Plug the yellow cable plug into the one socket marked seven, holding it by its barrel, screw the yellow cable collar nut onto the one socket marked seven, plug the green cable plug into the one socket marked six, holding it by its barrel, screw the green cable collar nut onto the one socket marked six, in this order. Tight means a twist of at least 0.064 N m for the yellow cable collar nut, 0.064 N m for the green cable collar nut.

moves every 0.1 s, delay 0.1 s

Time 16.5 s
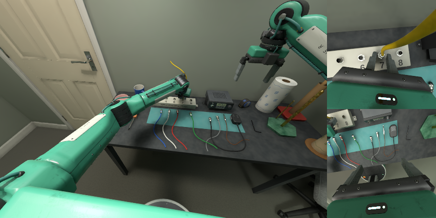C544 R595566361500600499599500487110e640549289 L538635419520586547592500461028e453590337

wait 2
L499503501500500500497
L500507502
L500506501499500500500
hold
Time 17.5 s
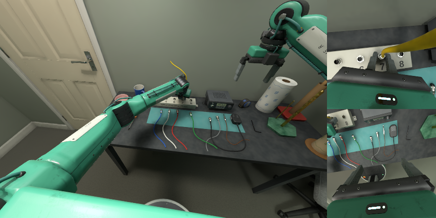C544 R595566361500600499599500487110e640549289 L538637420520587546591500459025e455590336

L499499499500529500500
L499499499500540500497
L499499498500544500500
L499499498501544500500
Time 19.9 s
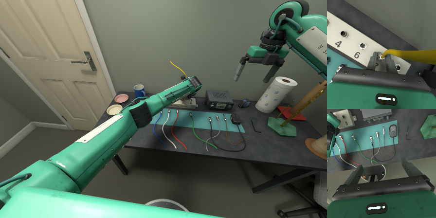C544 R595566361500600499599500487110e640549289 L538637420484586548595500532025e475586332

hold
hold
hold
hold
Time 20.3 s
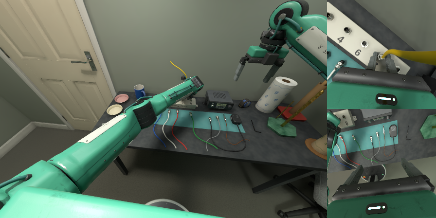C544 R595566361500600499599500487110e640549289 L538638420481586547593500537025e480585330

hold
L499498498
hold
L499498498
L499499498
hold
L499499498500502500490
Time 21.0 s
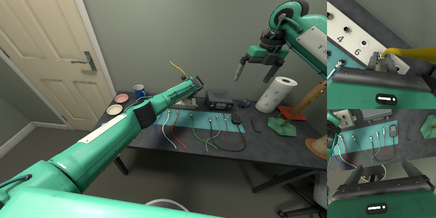C544 R595566361500600499599500487110e640549289 L538638420481586547593500537025e480584330

L498499498500509500500
L498499499500518500500e474508508
L499499500500532500496
L500499500500544500500
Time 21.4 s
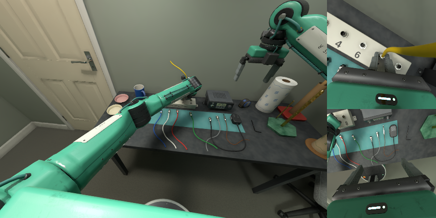C544 R595566361500600499599500487110e640549290 L538637420494587550599500511017e468588334

L500499499500548500500
R499499499 L500499499500549500500e466505505
L500499498500548500500
L500499498501548500500
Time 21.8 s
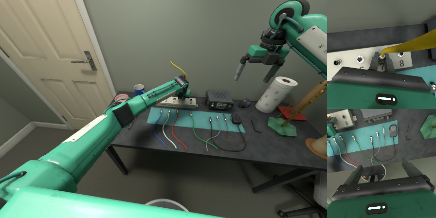C544 R595566361500600500599500487110e641549289 L539638420529587540582499443017e452591336

L501499498501547500500
L500499498501545500500
L500499498501540501500
L500499498502535501500
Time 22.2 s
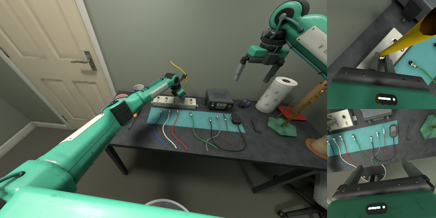C544 R596566361500600499599500487110e641549289 L539638419547587518537499407017e454590336

L500499498502522500500
hold
hold
L500499498500500500500
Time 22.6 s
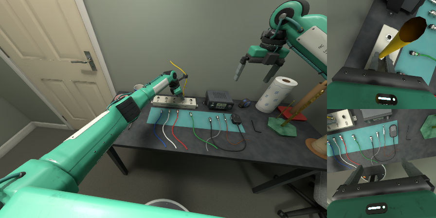C544 R595566361500600499599500487110e641549289 L539638419550587506512500401017e462585336

hold
hold
L500499499501492500510
L500499499501482500508
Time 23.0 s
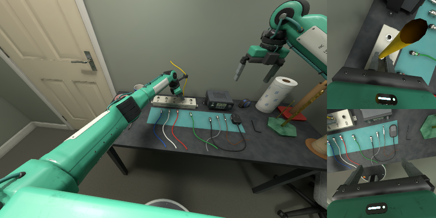C544 R595566361500600499599500487110e641549289 L539637419549587508516500401026e461585337

L498499499500470500500
L497499499500461499500e481519498
L497498499500455499500
R499499499 L498498499500453499500
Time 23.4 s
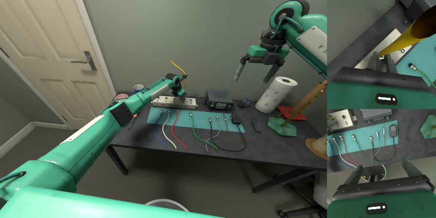C544 R595566361500600499599500487110e641549289 L539638419541587528556500417025e453591336

L499498500500451500500
L499500500500451500500
L498499500500451499500
L497499499500451499500e547485495
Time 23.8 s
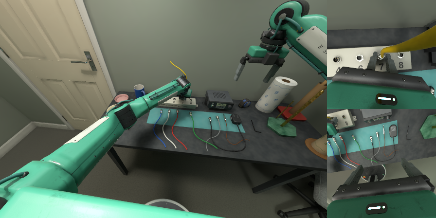C544 R595566361500600499599500487110e640549289 L538638420509587549598500482025e461593334

L497498498500455500500
L498498498500462500500
L498499498500476500500
L498498498500490500500
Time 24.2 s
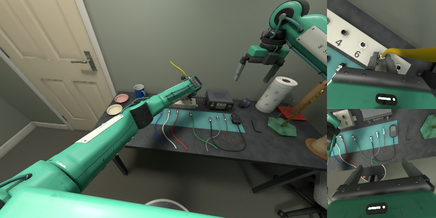C544 R595566361500600499599500487110e640549289 L538637420482587547594500535025e479585331

hold
hold
L499499499500508500490
L500499499500518500500
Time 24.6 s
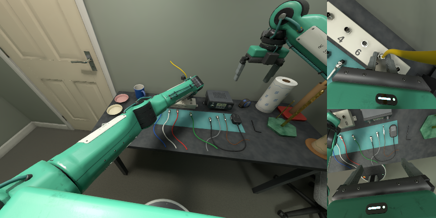C544 R595566361500600499599500487110e640549289 L538637420483587547594500533017e478586331

L499499499500532500500e460514510
L500499499500543500500
L500499499500549500496
L500499498500549500500e464507505
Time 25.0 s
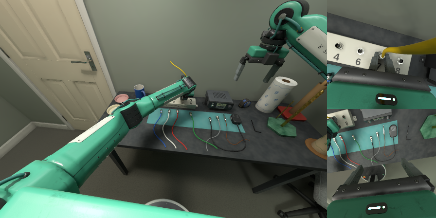C544 R595566361500600499599500487110e640549289 L538638420507587549599500486017e464591334

L500499498501548500500
L500499498501549500500
L501499498501547501500
L501499498501545501500
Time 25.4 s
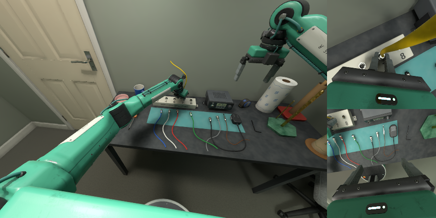C544 R596566361500600499599500487110e641549289 L539638419540587529560500420017e452592336

L501499498501541500500
L500499499501536500500
L500499498501524500500
L500499498501509500500
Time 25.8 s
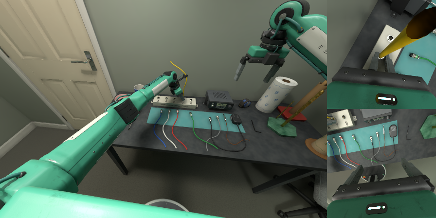C544 R596566361500600499599500487110e641549289 L539638419549587506513499401017e462585336

hold
hold
L500499499501492500510
L500499499500482500508
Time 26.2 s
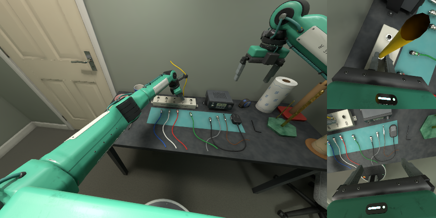C544 R596566361500600499599500487110e641549289 L539638419549587508516500401021e461586336

L500500499500470500500
L498499500500461500500e481520495
L497498499500455499500
L498498500500453499500
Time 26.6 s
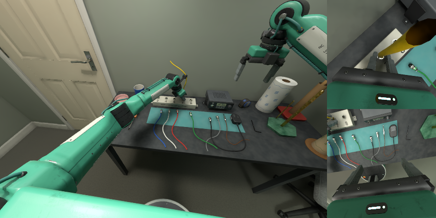C544 R595566361500600499599500487110e641549289 L539638419538587531563500422025e453594335

L499499500500451500500
L499498499500450500500
L498498499500450500500
L498499499500451500500e547484493
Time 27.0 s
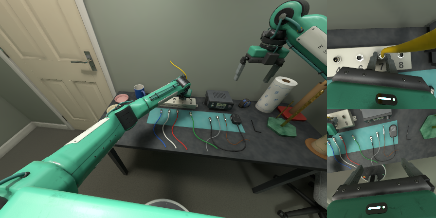C544 R595566361500600499599500487110e640549289 L538638420508587549598500483025e462594334

L497499499501455500500
L497498499501462500500
L497499498500476500500
hold
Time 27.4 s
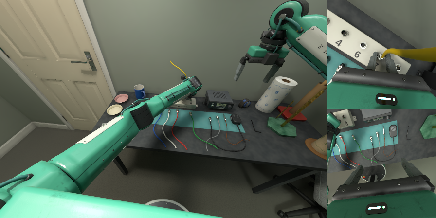C544 R595566361500600499599500487110e640549289 L538638420483586547594500533025e476588331

hold
hold
hold
hold
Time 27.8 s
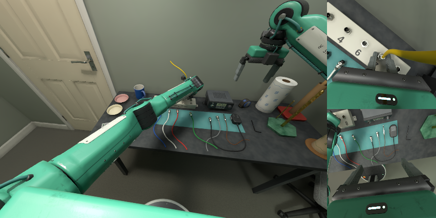C544 R595566361500600499599500487110e640549289 L538638420481586547593500537025e480586330

L500499498500508500490
L500498499500518500500e476507507
L499499500500531499500
L500499500500542500500
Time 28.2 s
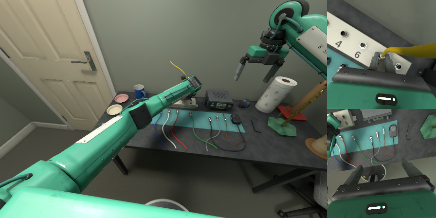C544 R595566361500600499599500487110e640549290 L538638420494587549599500513017e470590333

L500499499500548500496
L500499499500550500500
L500499499501550500500
L500499498501549500500
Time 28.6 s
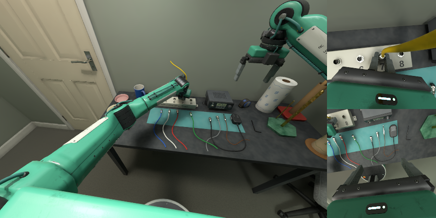C544 R596566361500600500599500487110e641549289 L539638420524587543588499453017e456594335

L500499498501548500500
L500499498501546501500
L500499498501542501500
L500499498501536500500
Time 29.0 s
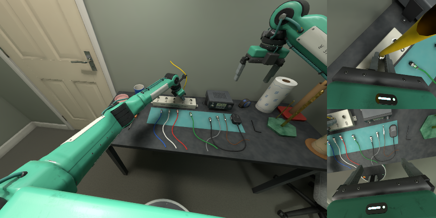C544 R596566361500600499599500487110e641549289 L539638419547587515531499405017e457590336

L500499498501522500500
hold
L500499499501501500500
hold
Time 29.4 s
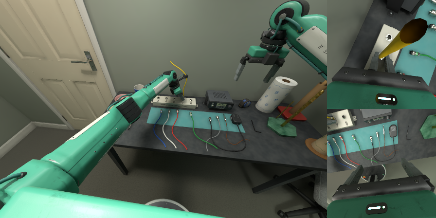C544 R596566361500600499599500487110e641549289 L539638419549587506512500401017e463585336

R499499499
L500499499500499500510
L500499499500492500508
L500499499501483499500
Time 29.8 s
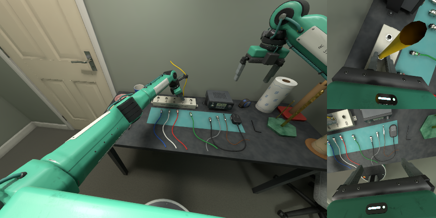C544 R596566361500600499599500487110e640549289 L539638419549587507515500401025e463586336

L497499499501472499500
L497498499500462500500
L498498499500455500500
L499498499500452499500
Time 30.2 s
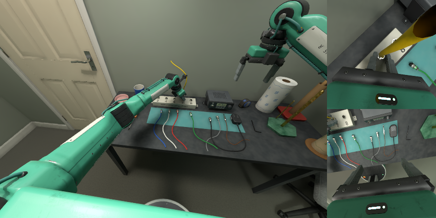C544 R595566361500600499599500487110e641549289 L539638419538587531562501422025e453594335

L499498500500452499500
L499499500500451499500
L498499499500451499500
L498499499499451500500
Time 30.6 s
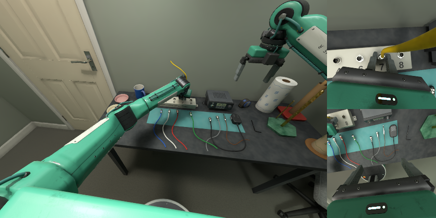C544 R595566361500600499599500487110e640549289 L538638420510587549598500481025e461594334

L498498499500454500500
L498498498500460500500
L497499498500474500500
hold
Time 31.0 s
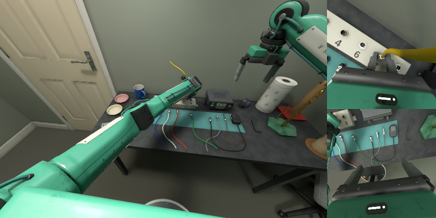C544 R595566361500600499599500487110e640549289 L538638420482587547594500535025e480587330

hold
L497499498500500500500
hold
L499499498500502500490
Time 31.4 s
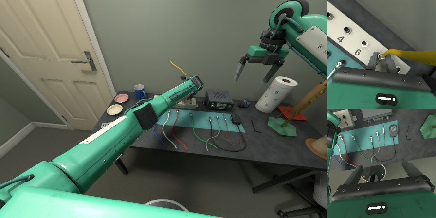C544 R595566361500600499599500487110e640549289 L538638420481587546593500537025e481586329

L500498499500510500500e488503503
L499499499500520500500
L500498499500534500500
L500498499500544500496e453516508
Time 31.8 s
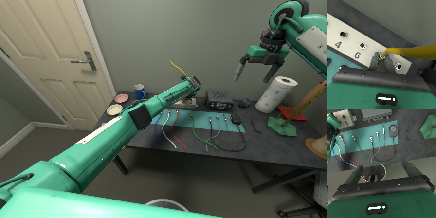C544 R595566361500600499599500487110e640549289 L538638420495587549600500510017e469591332

L500498499500549500500
L500498499501549500500
L500498498501549500500
L500499498501549500500
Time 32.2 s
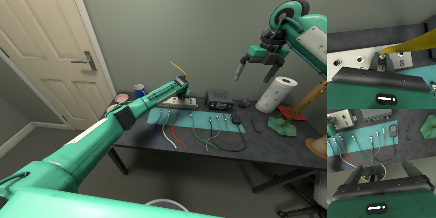C544 R595566361500600499599500487110e641549289 L539638420525587543587500450017e456595334

L501499498501548500500
L500499498501546500500
L500499498501541501500
L500499498501534501500
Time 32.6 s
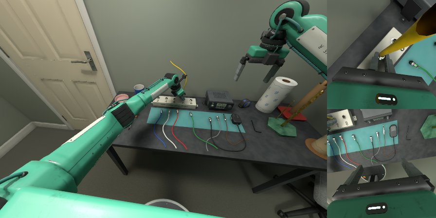C544 R596566361500600499599500487110e641549289 L539638419548587513528499404017e458590336

L500499498501519500500
hold
hold
hold
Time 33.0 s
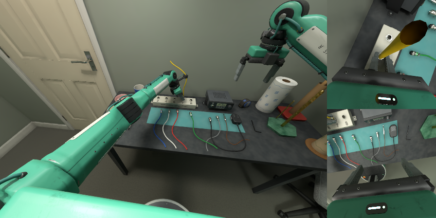C544 R595566361500600499599500487110e641549289 L539638419550587506512500401017e464586336

L499499499500492500510
L499499499500482500508
L499499499500469500500
L498498499500459500500e481523495
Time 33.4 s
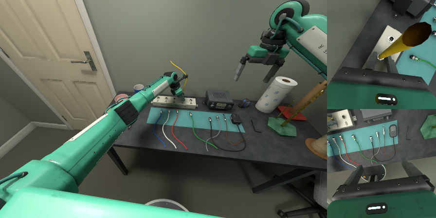C544 R595566361500600499599500487110e640549289 L539638419546587518536500407025e457591335

L498498499501454499500
L498498499501452499500
L498499500500451499500
L499499500499451499500
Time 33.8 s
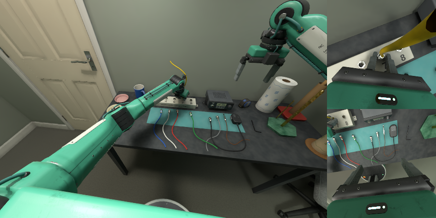C544 R595566361500600499599500487110e641549289 L538638420524587544587500451025e456597334

L499499500500451500500
L498498499500451500500e546479495
L498498498500455500500
L497498499500463500500
